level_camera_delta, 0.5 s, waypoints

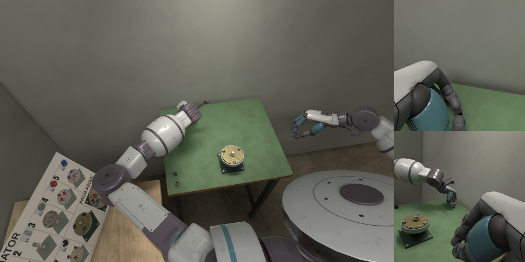R 433 844 583, -49 86 -15, -70 -28 66, 0, tips 20 51 152, 30 65 155, 5 64 154. L -33 1018 832, 29 93 24, 69 -3 -72, 5, tips 24 -38 134, 27 -72 136, 9 -55 84. Base. Camera 1029, 0 81 58, 100 0 0

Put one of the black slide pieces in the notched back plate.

R500500500t501502500i500498500m501499499 L504485496499501499495t500497499i501504499m500500500 B500500500
